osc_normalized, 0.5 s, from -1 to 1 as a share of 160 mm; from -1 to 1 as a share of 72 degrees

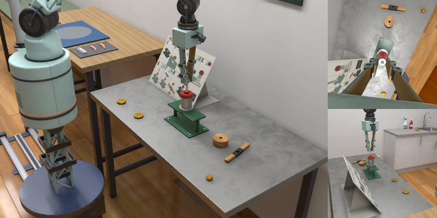R 500 -538 258, 1 0 -100, -98 -21 -1, 28. Camera -496 -1828 1030, 48 72 -50, 83 -56 -1

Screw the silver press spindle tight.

[0.000, -0.003, -0.002, 0.001, 0.002, -0.612, 0.84]
